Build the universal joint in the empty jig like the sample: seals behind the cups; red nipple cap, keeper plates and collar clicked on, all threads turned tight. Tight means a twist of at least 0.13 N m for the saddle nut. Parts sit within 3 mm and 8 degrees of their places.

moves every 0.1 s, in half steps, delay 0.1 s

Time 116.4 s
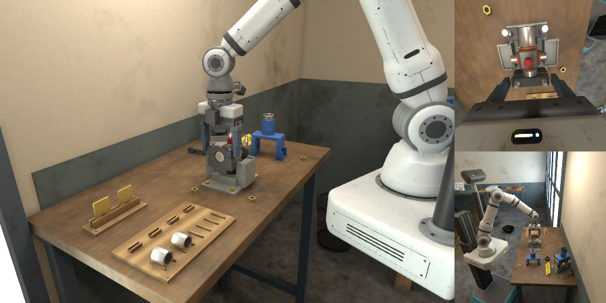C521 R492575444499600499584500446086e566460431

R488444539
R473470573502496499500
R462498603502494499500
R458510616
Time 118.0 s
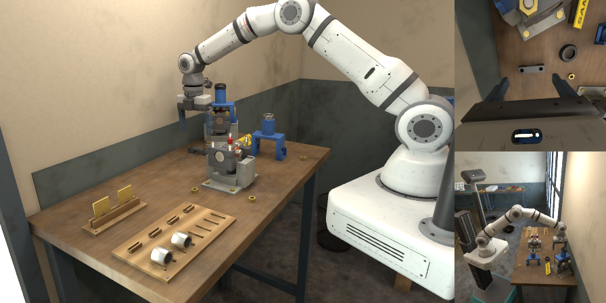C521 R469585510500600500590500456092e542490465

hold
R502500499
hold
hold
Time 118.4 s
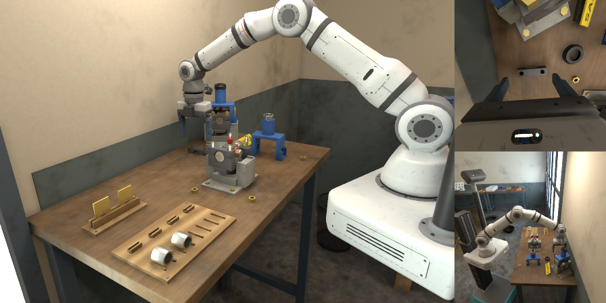C521 R469589510500600500590500456092e541492466

hold
hold
R502518499
R503538498
R503546498
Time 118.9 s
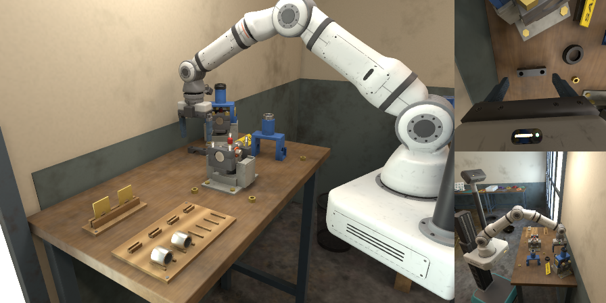C521 R469591510500600500590500456092e540493466

R502542499
R502534499
R500524500
R500512500
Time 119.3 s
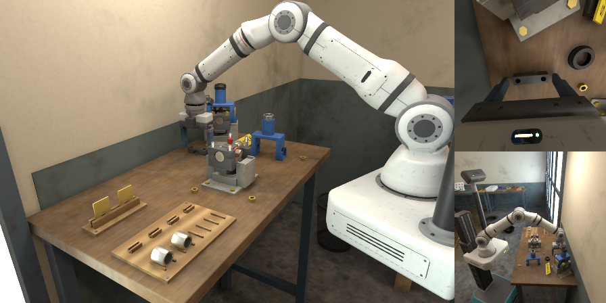C521 R469599510500600500590500456092e539495467

hold
hold
R500500500500500500460
R500500500500500500460
R500500500500500500460
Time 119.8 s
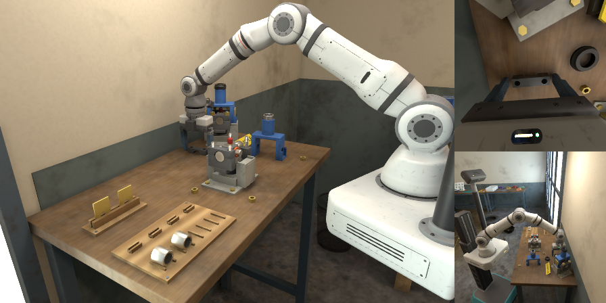C521 R469601510500600500590500456092e538496467

R502498499500500500460
R502498499500500500460
R500498500500500500490
R500498500500500500490
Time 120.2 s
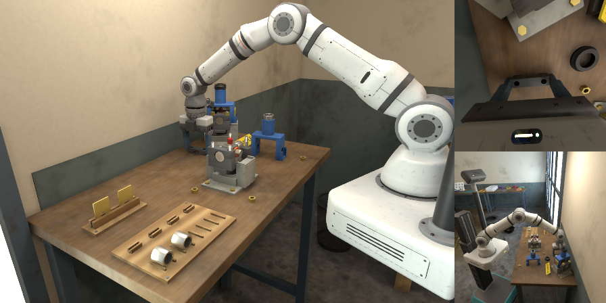C521 R469601510500600500590500456075e539496467

R500498500500500500490
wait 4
R500476500
R502448499
R502418496
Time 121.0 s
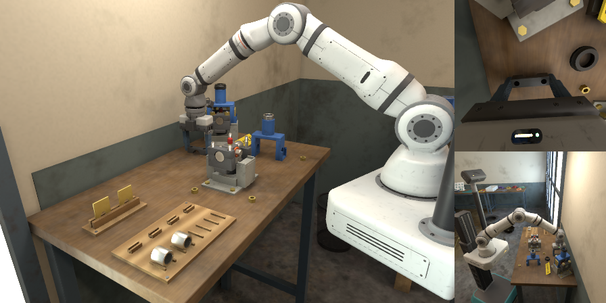C521 R469598510500600500590500456075e540494467

R507402489
R525408467500502500500
R544424440500504500500
R556444422500506500500
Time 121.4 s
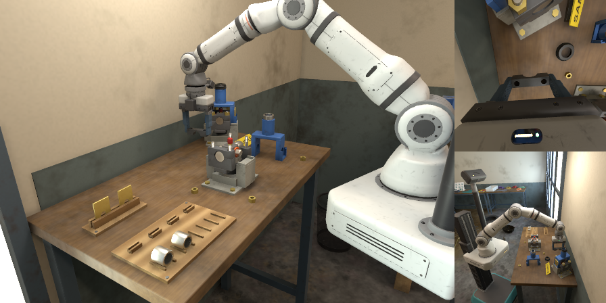C521 R472581507500600500590500455075e545485462

R564458415499506498500
R567464411499506498500
R567464411499506498500
R566464409497506499500
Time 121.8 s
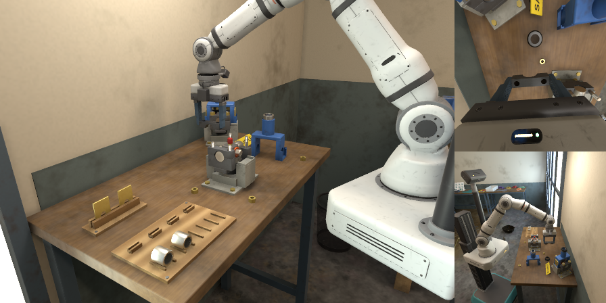C521 R486570487500600501587500451075e562466447

R565464412498506501500
R563466413500506500500
R560474420499506498500
R540498445
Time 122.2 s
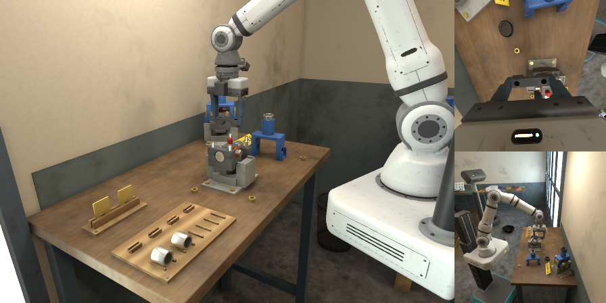C521 R499563470500600500585501448075e574458438

R517522474
R503522494
R499508498500502500500
R502498499
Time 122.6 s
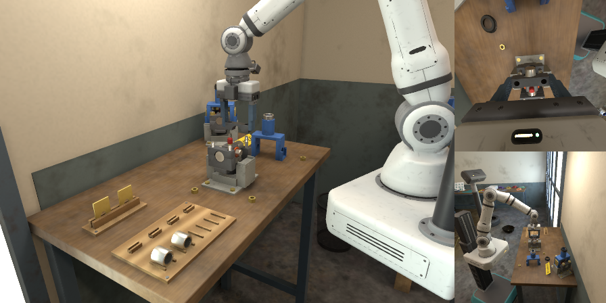C521 R504565462501600500584499447075e578456435

hold
hold
hold
hold
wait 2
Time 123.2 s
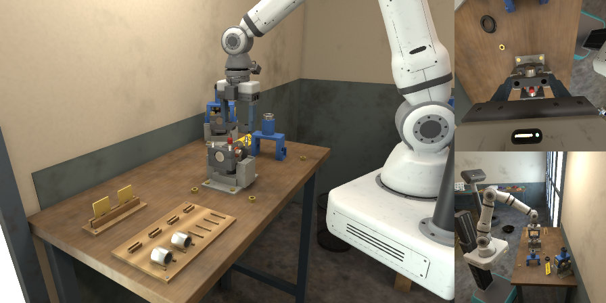C521 R504565462500600500584500446075e578456435

hold
R500502500
R500506500
R500508500
R499508498
R499510498
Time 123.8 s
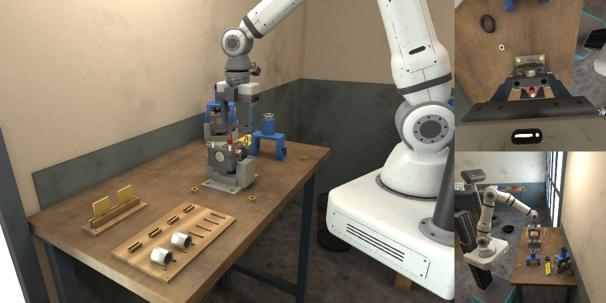C521 R504567462500600500584500446075e577457435

R500510500
R500510500
R500510500
R500510500
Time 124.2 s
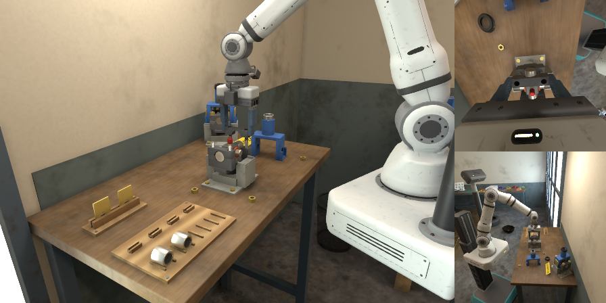C521 R504569462500600500584500446075e576457436

R500508500
R500508500499500503500
R500510500
R500510500500500500500
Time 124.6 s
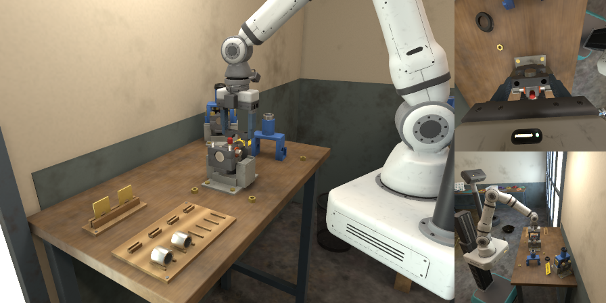C521 R504571462499600500584500446075e575457436

R500510500
R500508500
R500508500
R500510500
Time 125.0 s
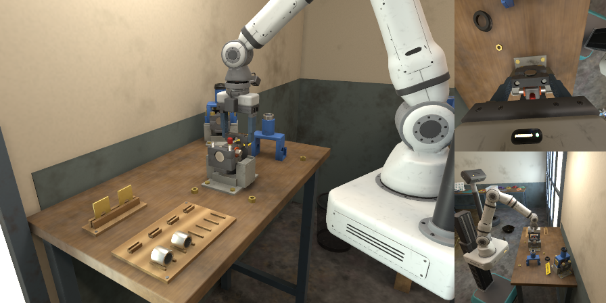C521 R504573462500600500584500446075e574458437

R500510500
R500510500
R500510500
R500506500
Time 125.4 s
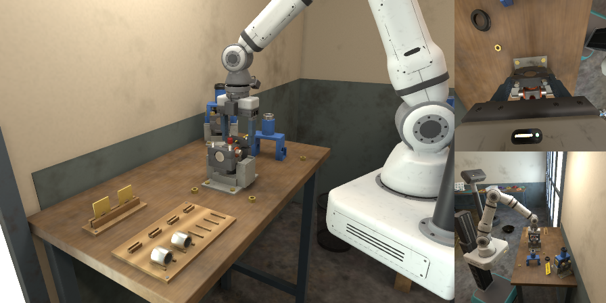C521 R504576462500600500584500446075e572459437

R500502500
hold
hold
R500502500500500500511
hold
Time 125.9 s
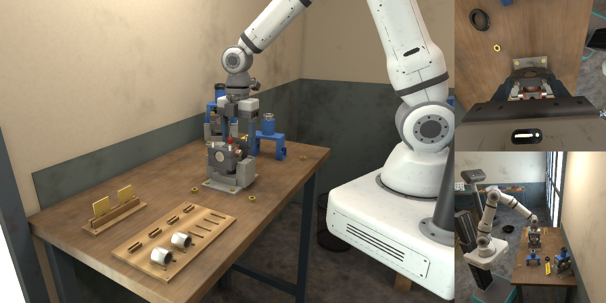C521 R504577462500600500584500446075e572459437

hold
hold
hold
R500498500
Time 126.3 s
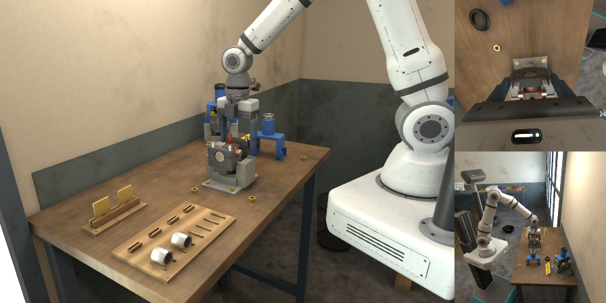C521 R504577462500600500584500446086e572459437

hold
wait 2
R500474500
R499448498500498500460
R497436495500486500460
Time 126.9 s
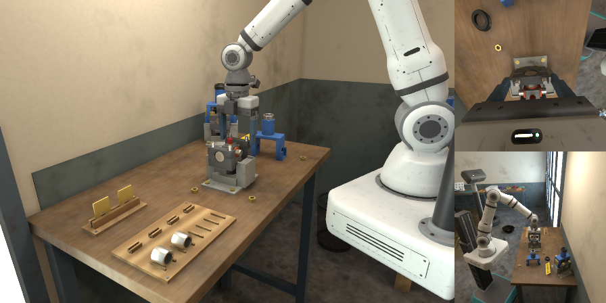C521 R504571462500600500584500446086e575457436

R487442489500470500460
R472464479500440500460
R461488469500412500464
R456500463500398500500
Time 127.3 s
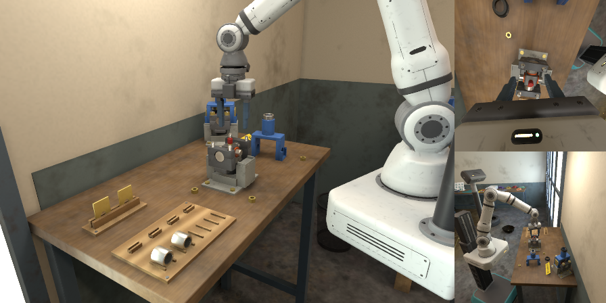C521 R500563459500600500597500477055e577456434

R456500463500396500500
R456500463500398500500
R454500464500398500500
R455502466500398500500
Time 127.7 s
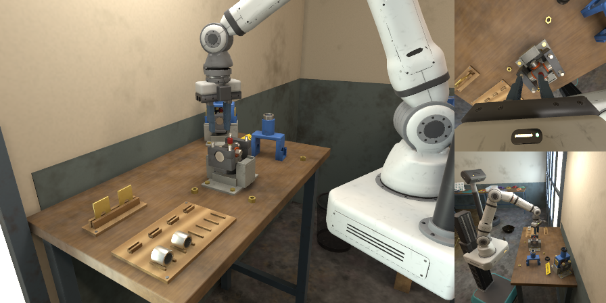C521 R489563450500600500581500559032e568460432

R457502465500396500500
R460504466500396500500
R461508469500398500500
R467516475500400500500
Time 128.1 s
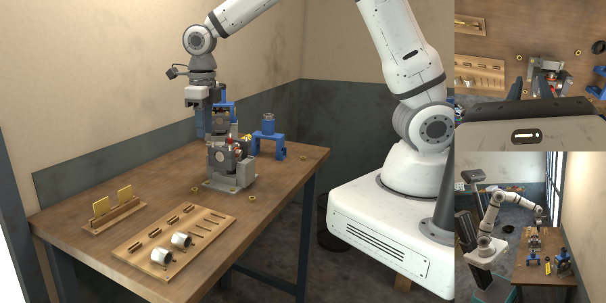C521 R480565443500600500516500599032e561463430

R471522477500406500500
R474540478500436500500
R475560480500470500500
R481576488
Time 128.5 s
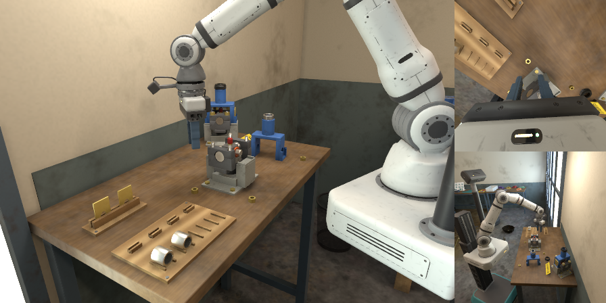C521 R475571439500600500469500595032e556466429

R492580493
R499570498
R500556500
R500532500
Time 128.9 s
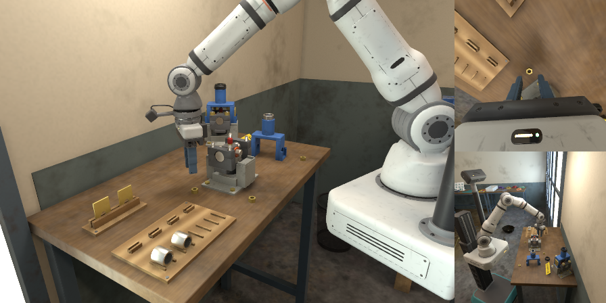C521 R473587437500600500468500595032e548472429

hold
hold
hold
hold
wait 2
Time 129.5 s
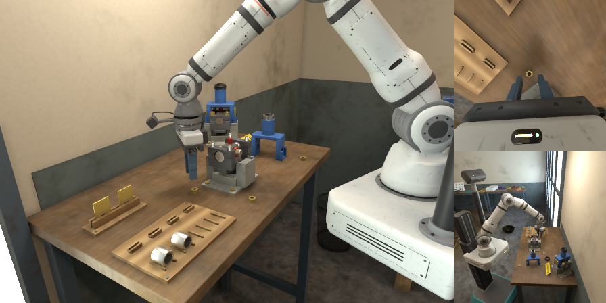C521 R473590437500600500468500595032e546474430

R504518500
R508536498
R505546497
R503542498
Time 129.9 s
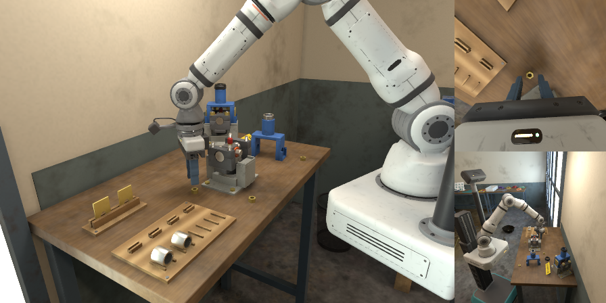C521 R474596437500600500468500595032e543476430

R502534499
R500524500
hold
R500502500
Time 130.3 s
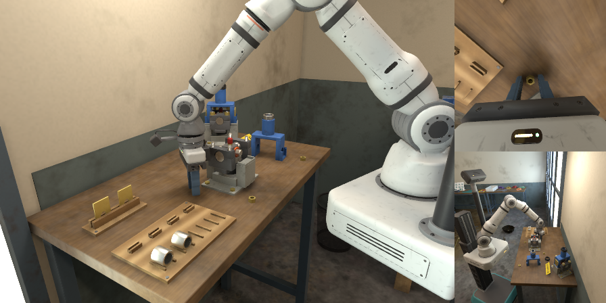C521 R474602437500600500468500595032e541478430

R502500499500502500467
hold
R500500500
hold
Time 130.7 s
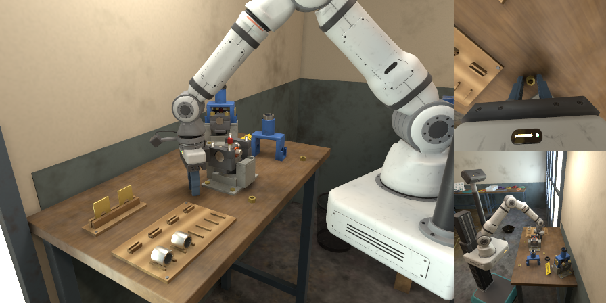C521 R474602437500600500469500595023e541478430

hold
hold
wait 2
R500474500
R501444502
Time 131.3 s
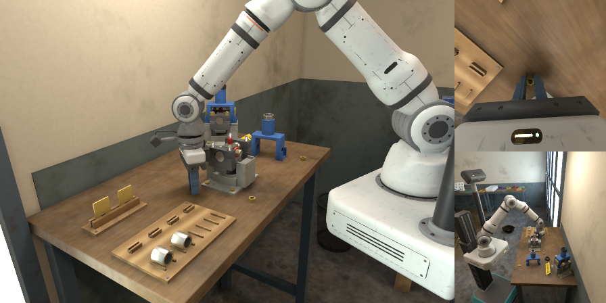C521 R474602437500600500469500595016e541478430

R503414501
R503396501500498500500
R507392505500492500500
R513402511500482500500
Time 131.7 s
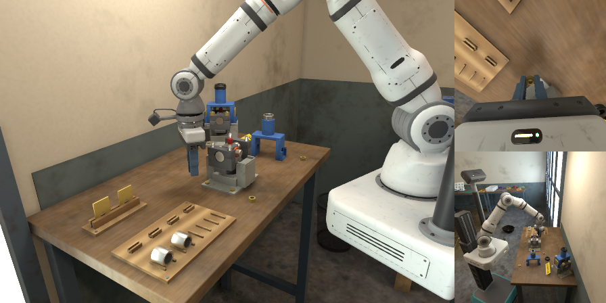C521 R474585437500600500468500595016e549471429

R514434513500450500500
R513464511499418498500
R513482511499404498500
R513484511500402500500
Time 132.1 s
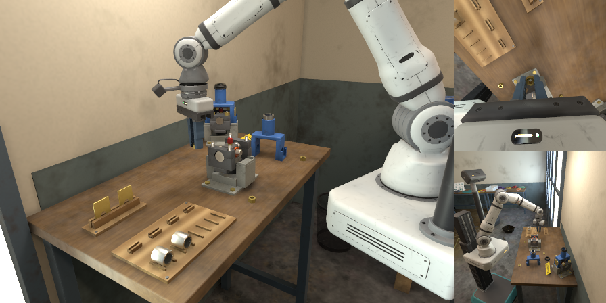C521 R477570439500600500437500578016e557465429

R517486513502402499500
R517486513502400499500
R518486515500400500500
R521486516500400500500
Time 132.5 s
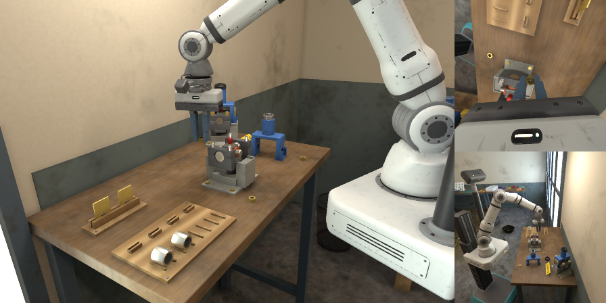C521 R480567442500600500401500515016e561463430

R521486516500400500500
R518488515500402500500
R517492513500404500500
R513498511500412500500
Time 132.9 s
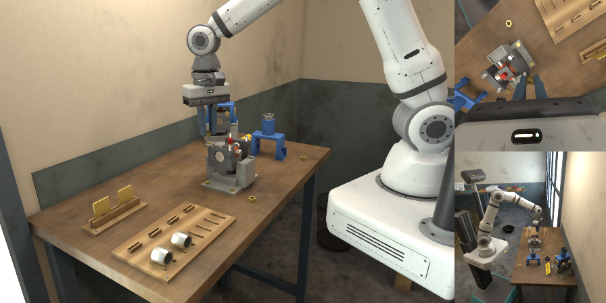C521 R484564445500600500417500444016e565461431

R509512508500442500500
R507526505500472500500
R504520502
R501506502
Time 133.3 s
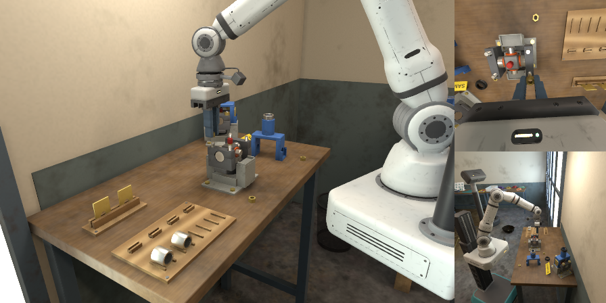C521 R487566447500600500450500413016e566461432

hold
hold
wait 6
R500502500
R502506499500498500500
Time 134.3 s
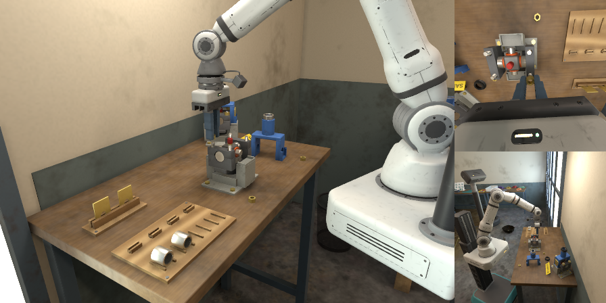C521 R487567447500600500450500413016e566461432

R502508499
R501510497
R501510497
R500510500
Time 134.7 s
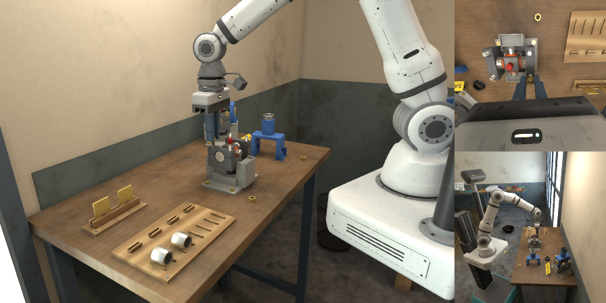C521 R487569447500600500451500413016e565461432

R500508500
R500512500
R500508500
hold
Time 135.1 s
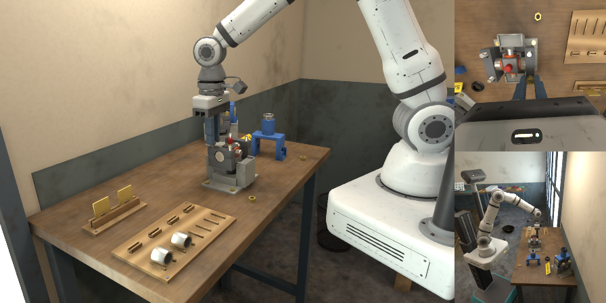C521 R487571447500600500451500413016e564462432

hold
R499502498498548501500
R499502498498596501500
R499502498498616501500
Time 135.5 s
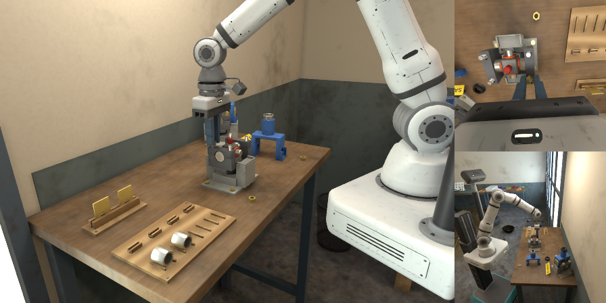C521 R487571447500600500440500420016e564462432

R499502498500618500500
R499502498500618500500
R499502498498616501500
R499502498498616501500
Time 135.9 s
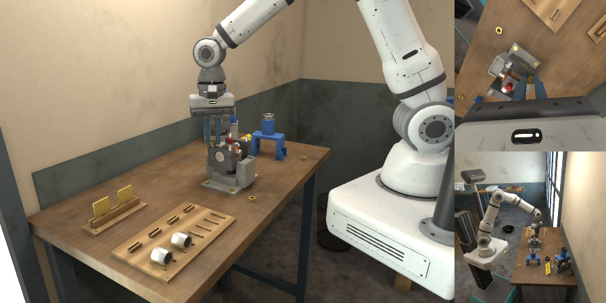C521 R487571447500600500400500505016e564462432

R500502500498618501500
R500502500498618501500
R500502500500618500500
R500502500500618500500
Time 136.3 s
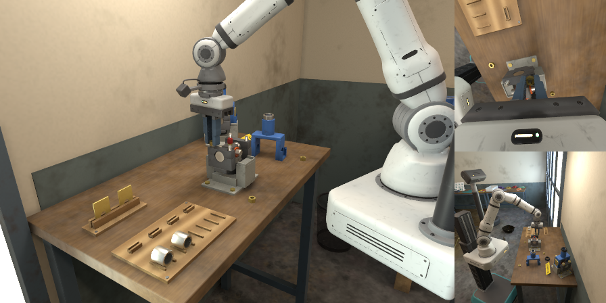C521 R487571447499600500431500572016e564462432

R500502500498618501500
R500502500498618501500
R500502500498616501500
R500502500498616501500
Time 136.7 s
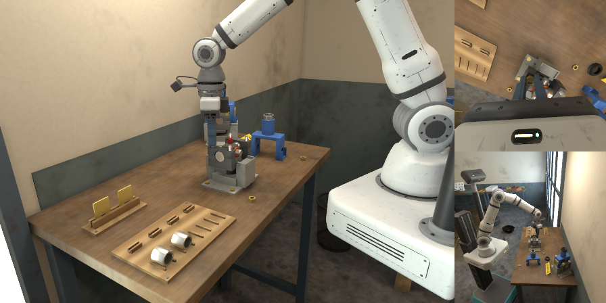C521 R487571447500600500511500599016e564462432

R502502499498618501500
R502502499498618501500
R502502499498618501500
R502502499498616501500
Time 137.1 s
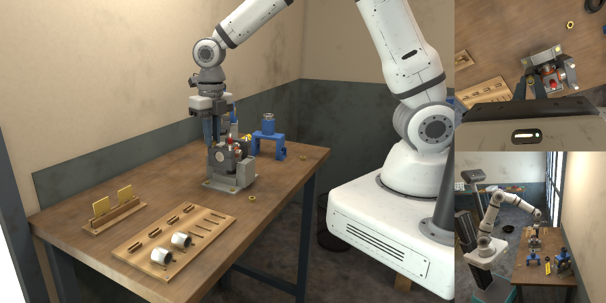C521 R487571448500600500588500547016e564462432

R502502499498616501500
R501502497498618501500
R501502497498618501500
R501502497498616501500
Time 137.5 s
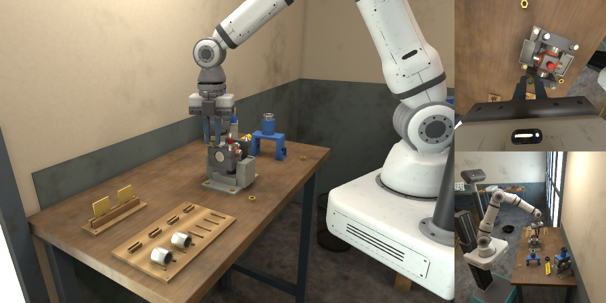C521 R487571448500600500596500473016e564462432

R501502497498616501500
R501502497500618500500
R501502497500610500500
R499502498498570501500
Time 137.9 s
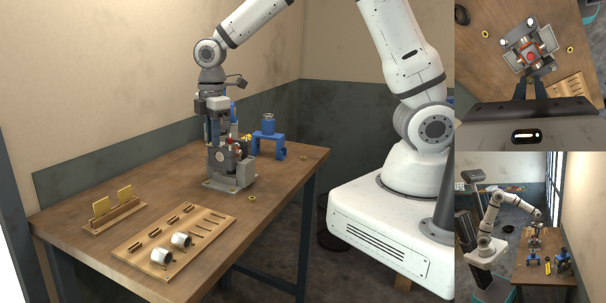C521 R487571448500600500532500405016e564462432

hold
R499502498500504500500
hold
hold
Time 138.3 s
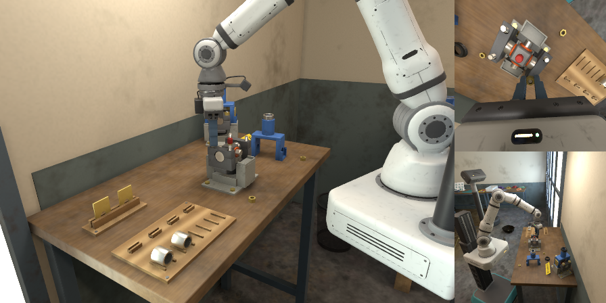C521 R487571447500600500512500401016e564462432

R500500500
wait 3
R500500500500500500510
R500500500500500500508
hold
hold
R500500500500496500500
